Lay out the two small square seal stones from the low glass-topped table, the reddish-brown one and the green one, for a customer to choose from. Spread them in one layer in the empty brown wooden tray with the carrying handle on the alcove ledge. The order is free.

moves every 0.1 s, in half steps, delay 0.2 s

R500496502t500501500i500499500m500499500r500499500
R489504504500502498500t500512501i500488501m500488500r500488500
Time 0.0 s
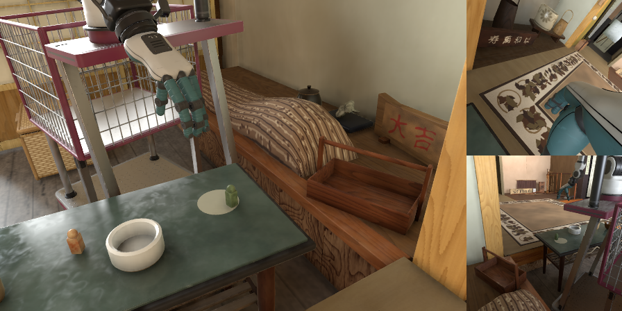C528 R475552385500600500569500427096t515488623i521606624m504606625r487607622e442408420

R474516504500508498500t500511501i500487501
R454532506501514496500t500514501i500487501m500488500r500489500
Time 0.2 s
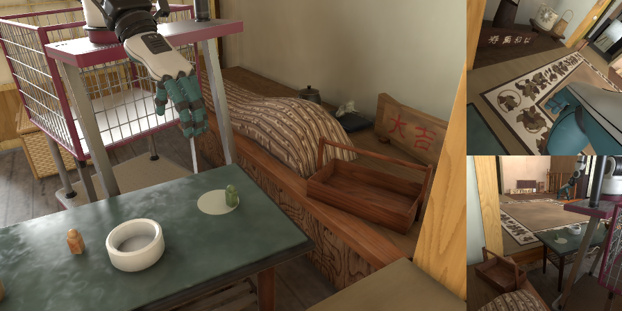C528 R474553385500600500568500427096t515491624i521602625m504603625r487603622e442408420

R436546510502518492500t500513500i500488500m500488500r500488500
R422556511504522491500t500512500i500490500m500488500r500488500
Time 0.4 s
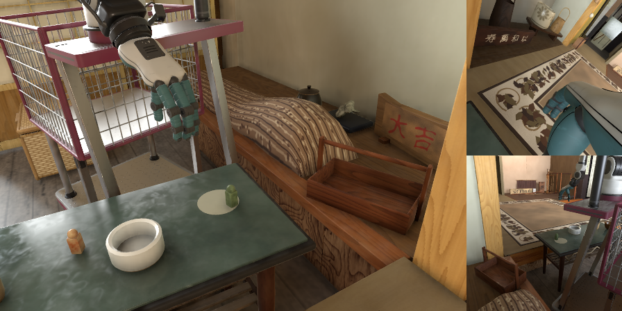C528 R469556385502600501565499424079t515500624i521592626m504594625r488595622e440411416

R415560511504524491500t500504500i500499500m500499500r500493500
R415560511502524490500t501515499i500492500m500496500r500496500
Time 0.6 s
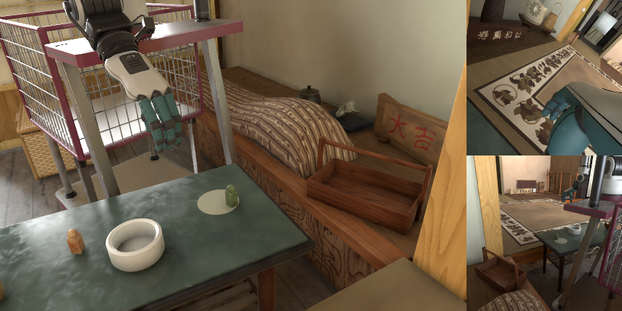C528 R461563386505600502558498419062t515508624i521585626m504586625r488587622e436417409

R413562511502524490500t500505500i500497500m500498500
R411564512504524491500t501515498i500490499m500493499
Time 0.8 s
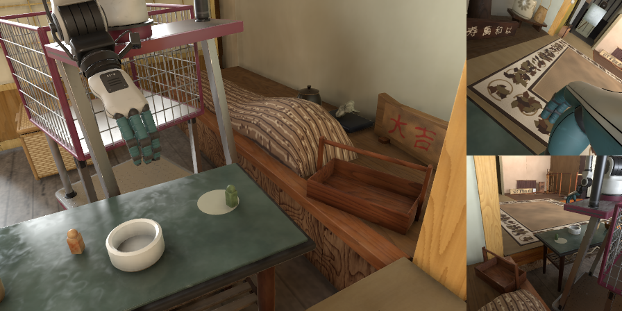C528 R452569387509600502551497414059t515512624i521584626m504587625r488584622e429424402

R413562513504524491500t499494500i500502500m500498500
R412564515504526491500
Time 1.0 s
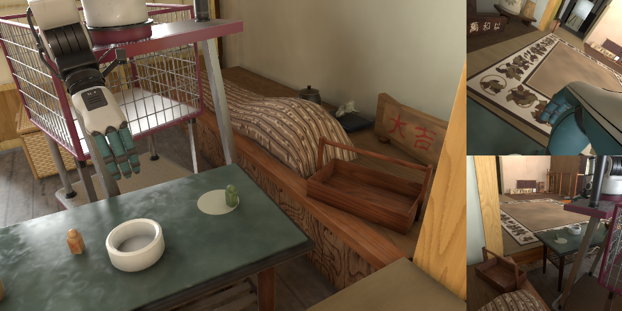C528 R443577388513599503543497410048t516518624i521579626m504583625r488583622e421433396

R412564515504526491500
R414562515502524490500
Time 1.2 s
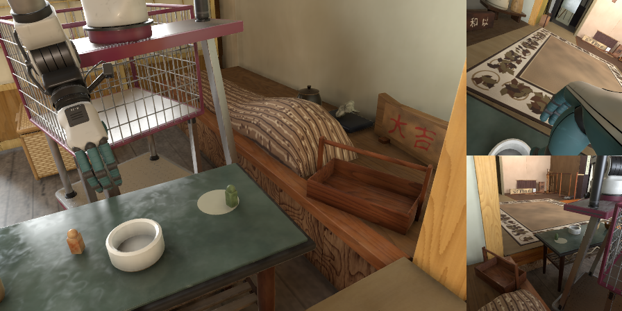C528 R434584390517598503534497406051t515515624i521580626m504582625r488583622e411442392

R414562517502524490500
R415562520504524491500
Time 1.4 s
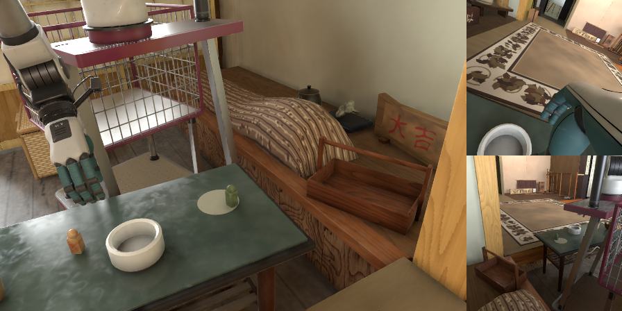C528 R424591391521598503525497403055t515512624i521582626m504582625r488583622e401451390

R417560520504524491500
R426554518504522493500
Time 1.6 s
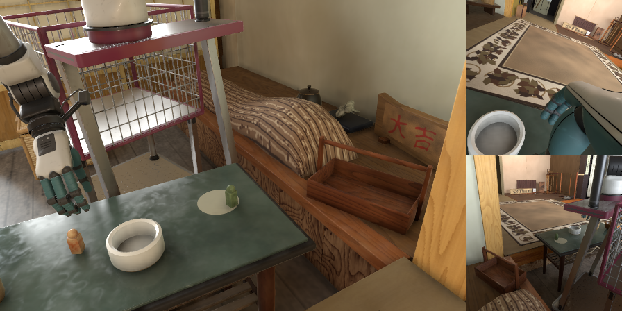C528 R415598393525597502516498401055t514512624i521582626m504582625r488583622e391459390

R439544517501518494500
R456532514501514496500
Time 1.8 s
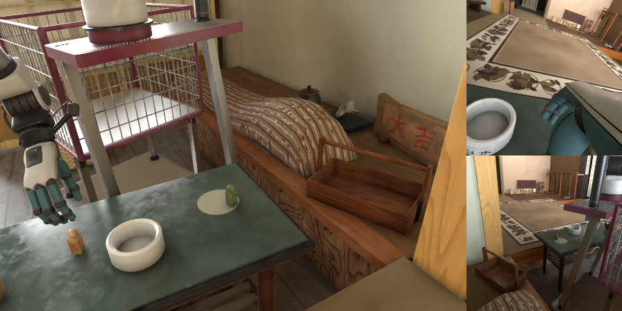C528 R407604395528596501508499400055t514512624i521582626m504582625r488583622e382466392

R469522509501510496500
R482512506500506498500
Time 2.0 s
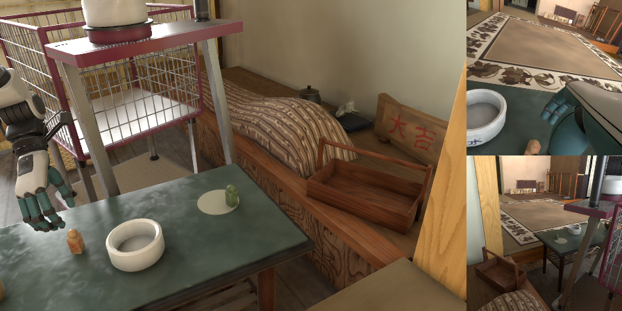C528 R402608396530595500503499400055t514512624i521582626m504582625r488583622e377471393

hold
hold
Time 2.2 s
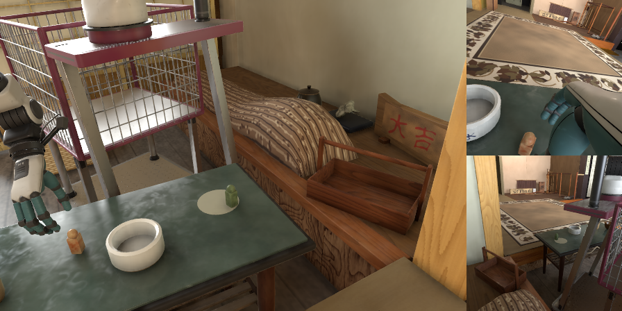C528 R400610397531595500500500400055t514512624i521582626m504582625r488583622e375473394

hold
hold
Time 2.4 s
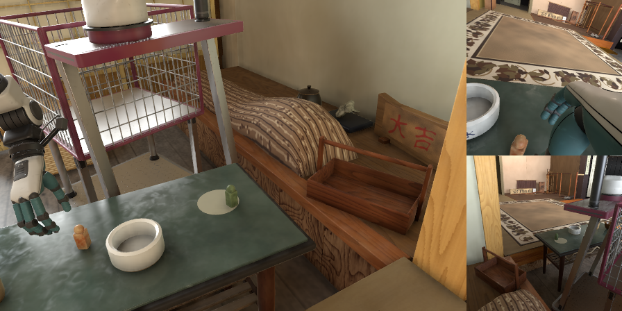C528 R400610397531595500500500400055t514512624i521582626m504582625r488583622e375473394

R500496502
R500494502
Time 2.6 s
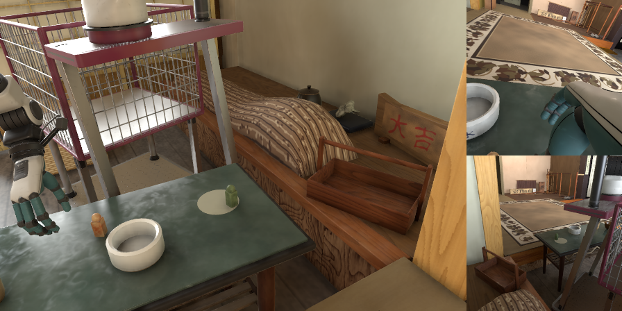C528 R400610397531595500500500400055t514512624i521582626m504582625r488583622e375473394

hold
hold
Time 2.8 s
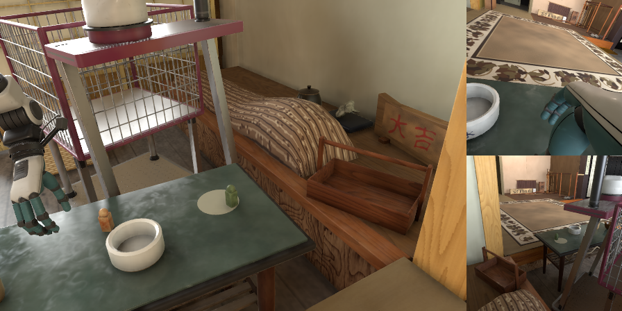C528 R400610397531595500500500400055t514512624i521582626m504582625r488583622e375473394

R501496502500498500500
R506492508498484501500
R510490510493470503500
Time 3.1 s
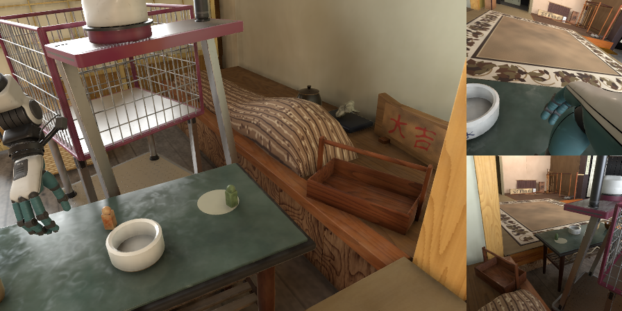C528 R400610397531595500500500400055t514512624i521582626m504582625r488583622e375472394

R511490513493464503500
R511492515494464501500
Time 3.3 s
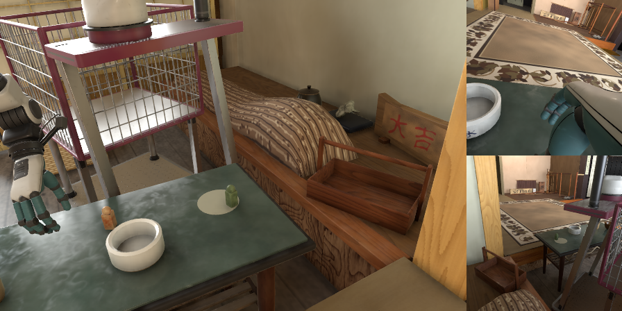C528 R401609398530595501508498400055t514512624i521582626m504582625r488583622e376472394

R511492515494464501500
R513492515494464501500
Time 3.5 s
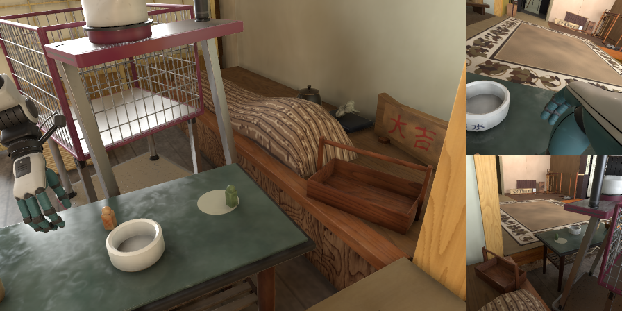C528 R402608399529596502521496402055t514512624i521582626m504582625r488583622e377471393

R513492515493462503500
R511494515493464503500
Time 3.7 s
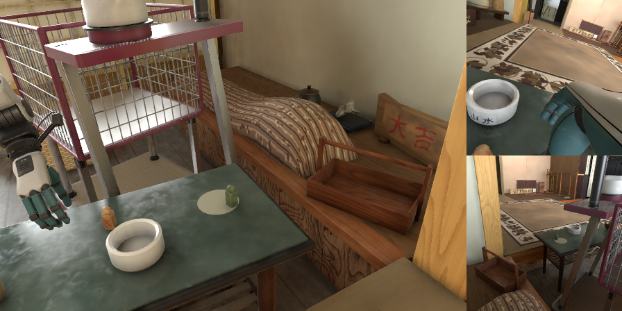C528 R403608400528596504534494406055t514512624i521582626m504582625r488583622e378471393

R513494513494464501500
R513494515494462501500
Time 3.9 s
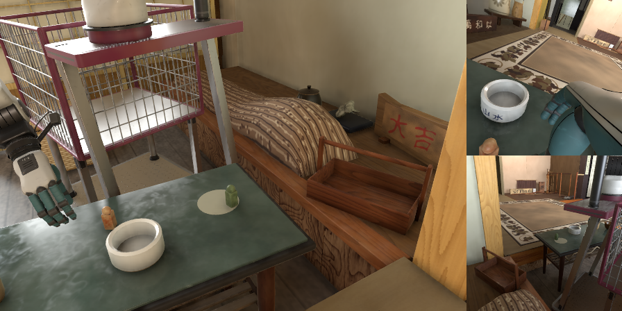C528 R404607402526596505547492412055t514512624i521582626m504582625r488583622e379471392

R513496515494462501500e525504487
R513496515491464502500e528504486
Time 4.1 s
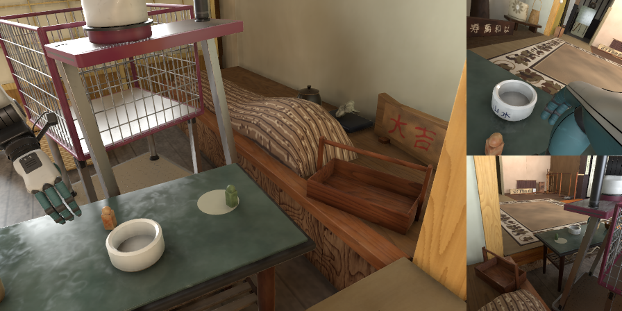C528 R406607403525596507559490420055t514512624i521582626m504582625r488583622e381471391

R513496515491464502500
R510498517494464501500
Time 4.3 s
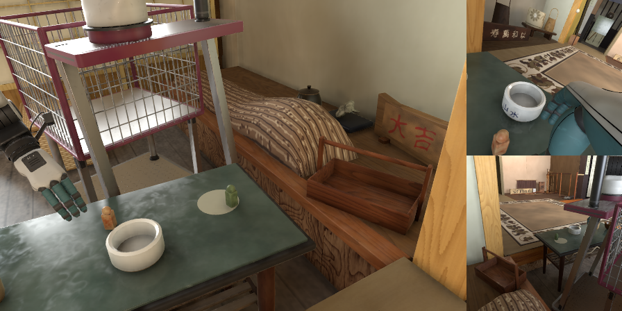C528 R407607405524597508570488429055t514512624i521582626m504582625r488583622e384471390

R513500515494462501500
R513500515493462503500
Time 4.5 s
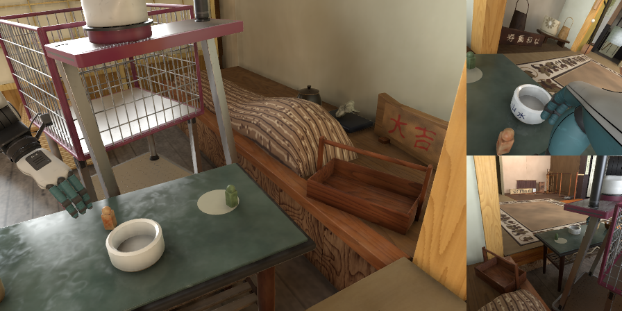C528 R408607406522597508578487439055t514512624i521582626m504582625r488583622e387471389

R513498515493464503500
R513498515493464503500
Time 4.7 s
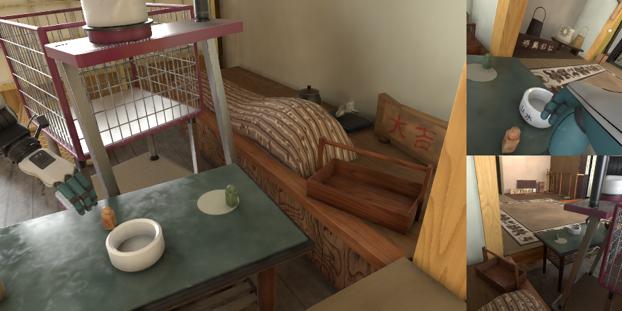C528 R410607408521598508586486451055t514512624i521582626m504582625r488583622e390472387

R513500515493464503500
R513502515494464501500
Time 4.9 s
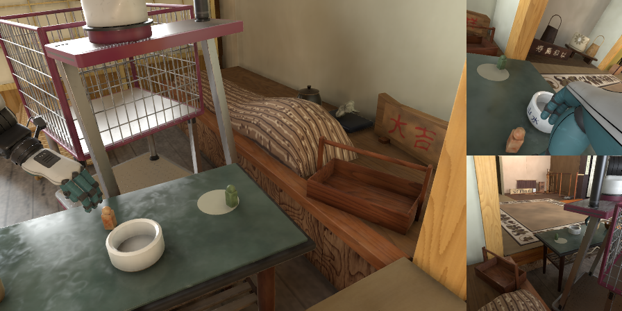C528 R411607409519598508592486464055t514512624i521582626m504582625r488583622e393472386

R513502515494464501500
R511502513495466503500
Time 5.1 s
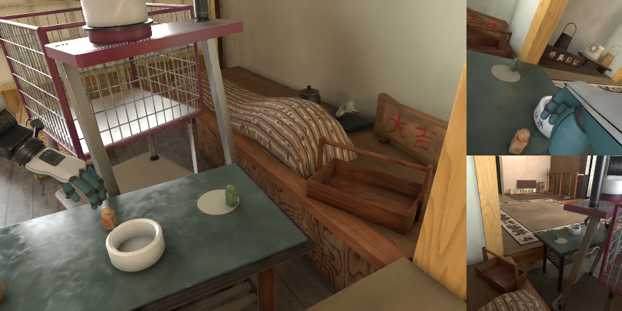C528 R412608411517598508596486477055t514512624i521582626m504582625r488583622e396472385

R506500508498480501500
hold
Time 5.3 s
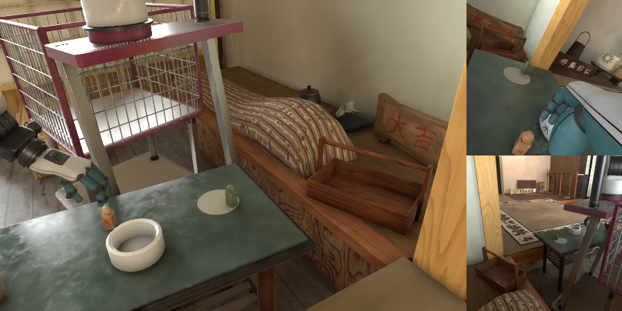C528 R414608412515599508598486490055t514512624i521582626m504582625r488583622e401472384

hold
hold
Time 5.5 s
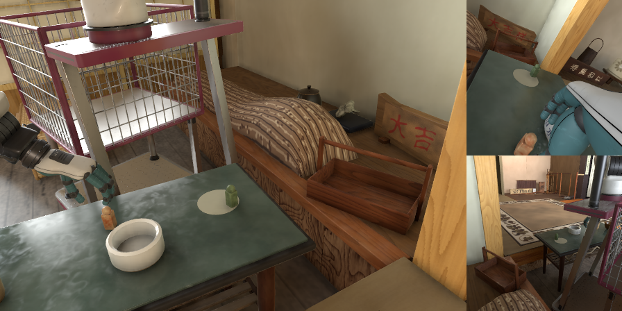C528 R414608413514599508599486496055t514512624i521582626m504582625r488583622e401472384

R510512502t501505500i500495500m500495500r500495500
R518526504
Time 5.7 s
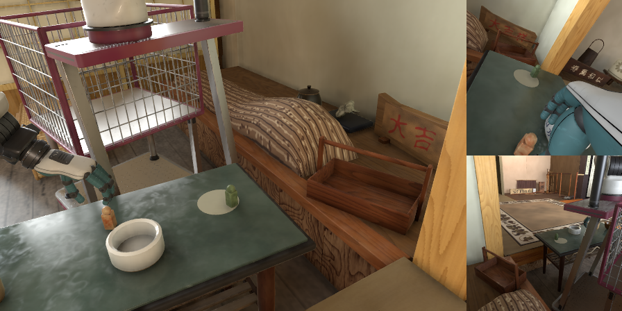C528 R414608413514599508599486496055t514512624i521582626m504582625r488583622e401472384

R518536504t500505500i500495500m500495500r500495500
R513540505498502500500t500504500i500494500m500495500r500495500
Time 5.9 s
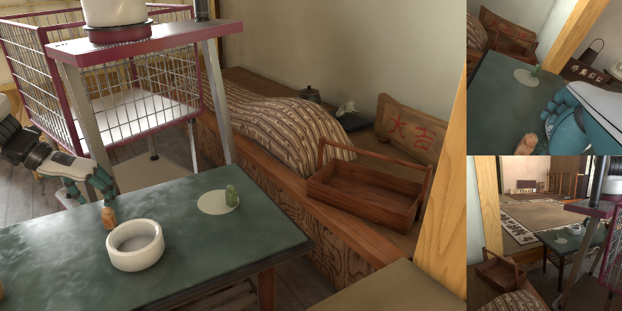C528 R416611413514599509599486496049t515515624i521578626m504579625r488579622e402475383

R509538506t500504500i500494500m500495500r500495500
R505534505i500494500m500495500r500495500
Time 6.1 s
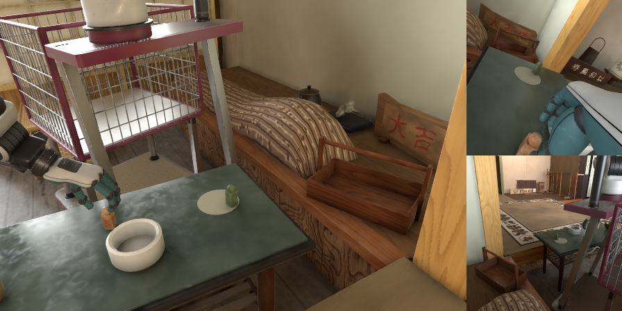C528 R417616413515599508599486495044t515517624i521576626m504576625r488577622e401480383

R505528503t500504500i500493500m500495500r500494500
R503520503t500504500i500493500m500495500r500495500
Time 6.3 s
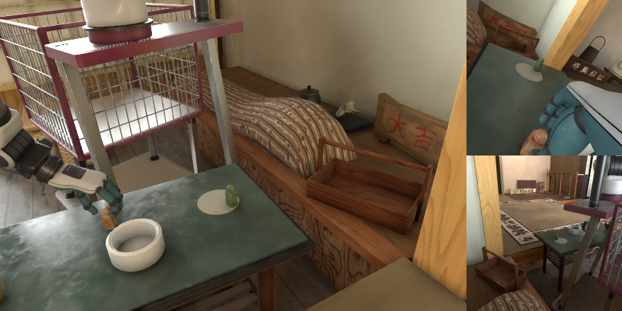C528 R418620414515599508599486495038t515519624i521572626m504573625r488573622e401484383

R501508502500500502500t500504500i500493500m500495500r500494500
Rt500504500i500493500m500495500r500494500
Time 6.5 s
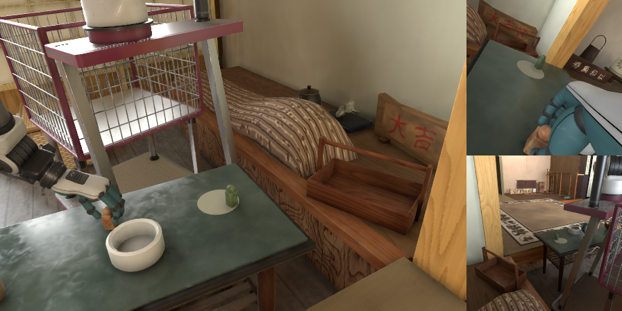C528 R418623414515599508599486495032t515521624i521567626m504570625r488570622e401486383

Rt500504500i500493500m500495500r500494500
R500498502t500504500i500493499m500495500r500494500
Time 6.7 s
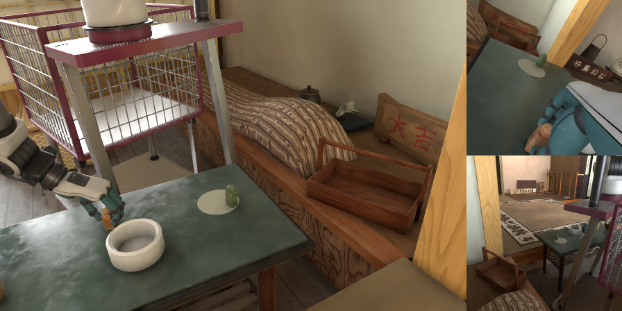C528 R418623414514599508599486495026t515524624i521563626m504567625r488566622e401487383

Rt500499500i500498499m500495500r500494500
Rt500499500m500495500r500494500
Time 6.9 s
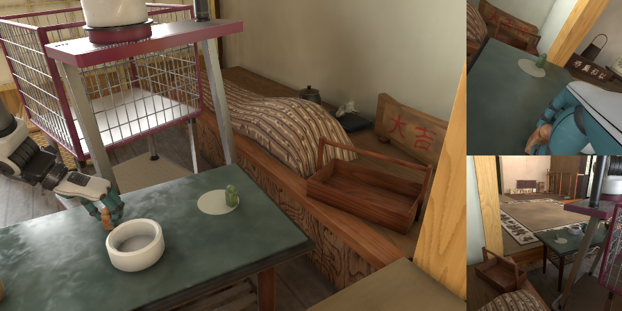C528 R418623414514599508599486495022t515525624i521560626m504563626r488562622e401487383

Rm500494500r500494500
Rt500503500m500499500
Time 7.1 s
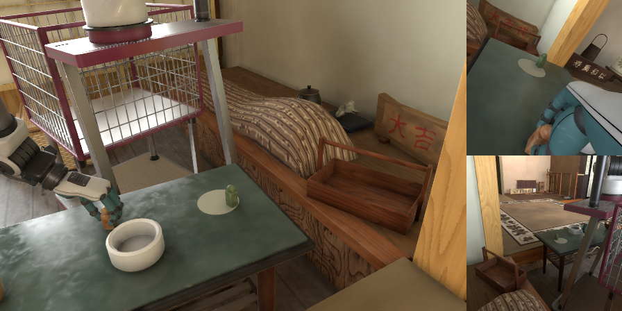C528 R418623414514599508599486495022t515523625i521560626m504561626r488559622e401487383

Rt501510498i500496499m500499499
Rt501517496i500492498m500498498
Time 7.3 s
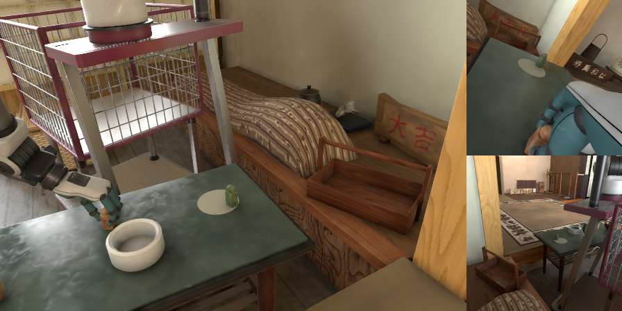C528 R418623414514599508599486495022t515522625i521560625m504559626r488556622e401487383

Rt501519495i499490497m500495497
Ri499489496
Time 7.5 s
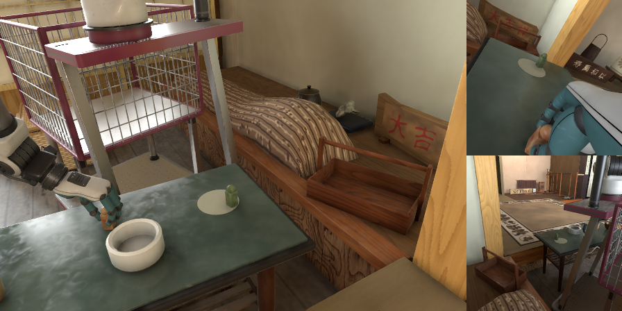C528 R418623414514599508599487495020t515525624i521560625m504561626r488555622e401487383

Ri499488496m500493497r500498500
Rt502518496
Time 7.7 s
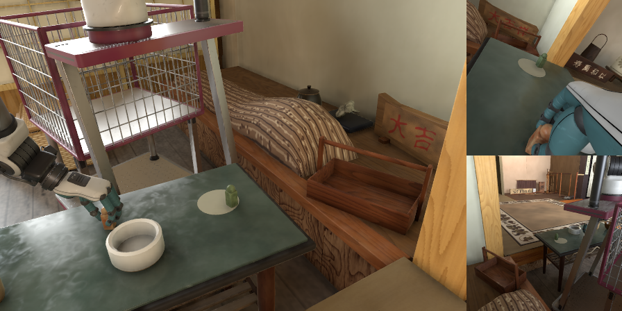C528 R418623414514599508599486495019t515526624i521560626m504560625r488555622e401487383

hold
hold
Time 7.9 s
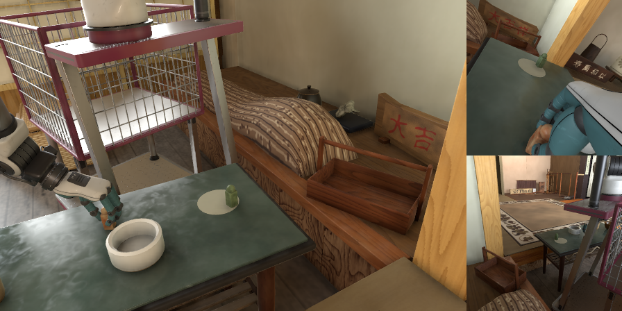C528 R418623414514599508599486495019t515526624i521559626m503560625r488553622e401487383

hold
R505478503
R517458506
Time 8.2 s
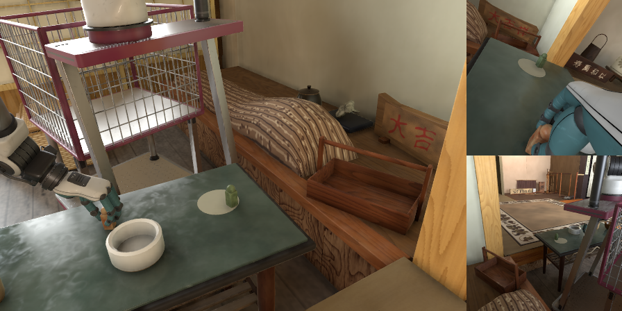C528 R418623414514599508599487495019t515526625i521559626m503560625r488553622e401487383

R542450514
R570454524
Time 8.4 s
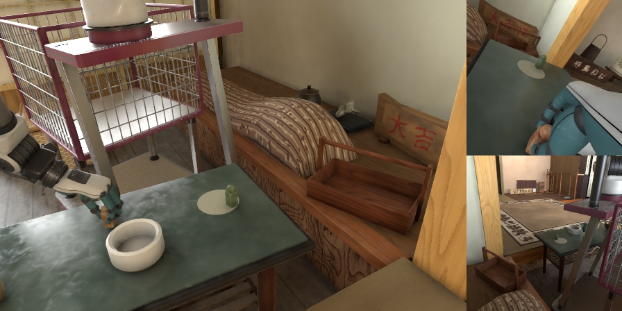C528 R420619414514599508599487495019t515526625i521559626m503560625r488553622e402483382

R591468533500502498500e549480493
R602480538500506498500
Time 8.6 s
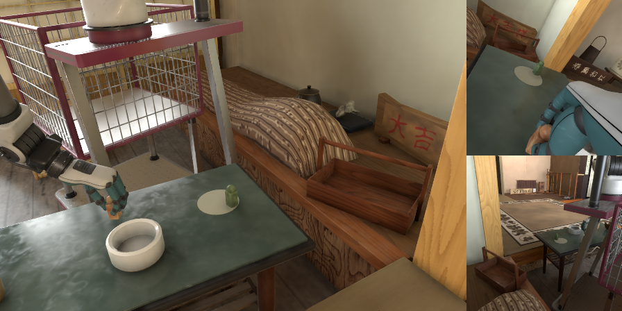C528 R427615416514599508599487495019t515526625i521559626m503560625r488553622e406478382

R604490547500506500500
R601492552500506500500
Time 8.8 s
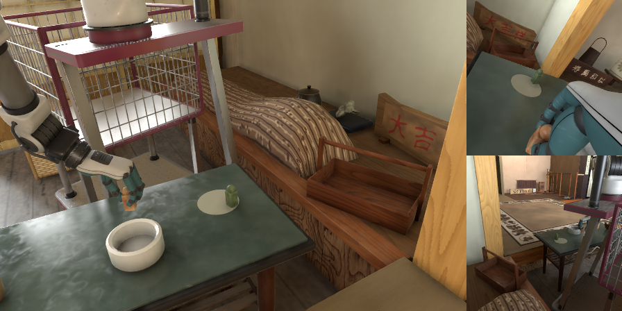C528 R438613420514599508599486493019t515526625i521559626m503560625r488553622e411478381

R597492559500508500500
R593492560500510500500e565538494
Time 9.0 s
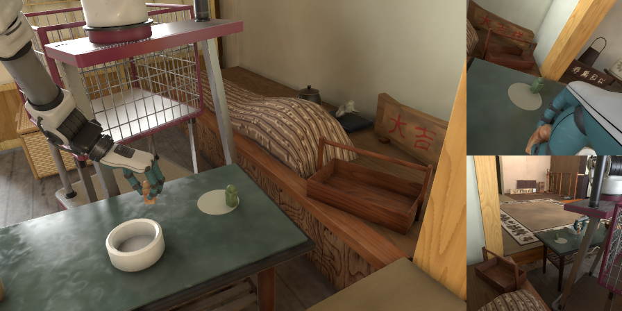C528 R449612426514599508599487491019t515526625i521559626m503560625r488553622e417480380

R593492567500510498500e575546497
R593492569499508498500e578550501
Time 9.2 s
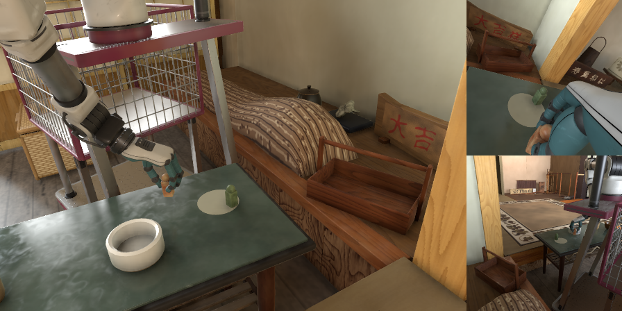C528 R459612432514599507598487487019t515526625i521559626m503560625r488553622e424483380

R591492568498508500500
R589494570500508500500
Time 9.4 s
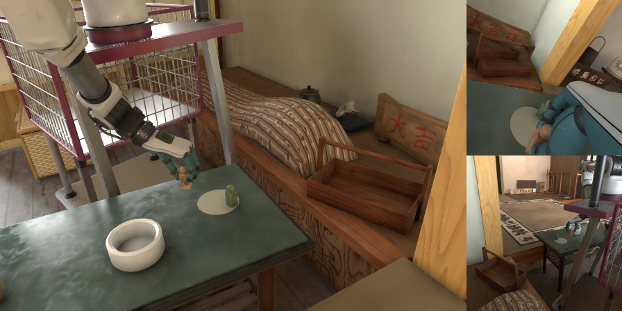C528 R469611439515599506598486484019t515526625i521559626m503560625r488553622e432489380

R588494572500508500500t501518495m501494498
R589496570500508498500
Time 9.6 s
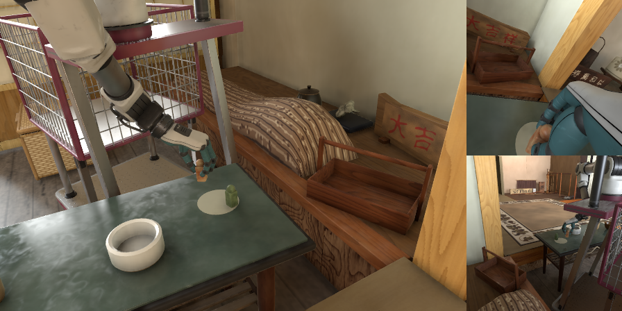C528 R478611446515599506597487481019t515526625i521559626m503560625r488553622e442494381

R590500566499510498500
R594506565498510500500
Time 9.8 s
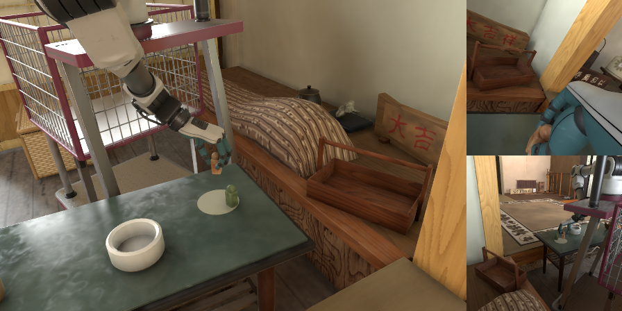C528 R488611453515599506597487478019t515526625i521559626m504560626r488553622e451500383

R595510561500508500500
R596514557500508500500e573550541
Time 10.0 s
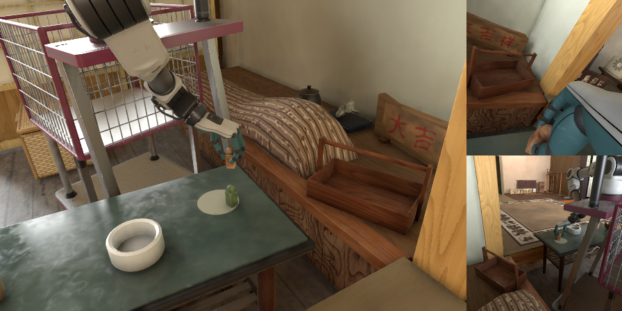C528 R498612460515599505596486475019t515526625i521559626m504560626r488553622e461507387

R597520553500508498500e566552544
R599524552500508498500e567550548
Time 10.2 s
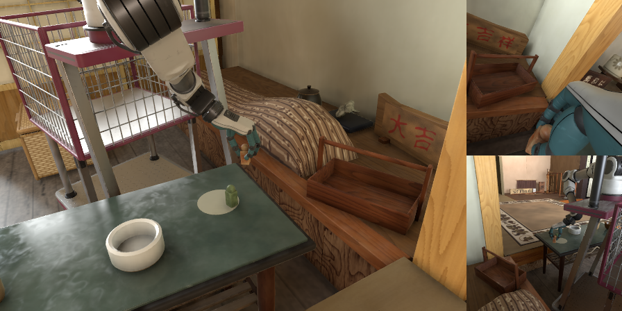C528 R508613466515599505595487472019t515526625i521559626m504560626r488553622e469512391

R598526547500508500500e564544552
R596530545500508500500e560542553
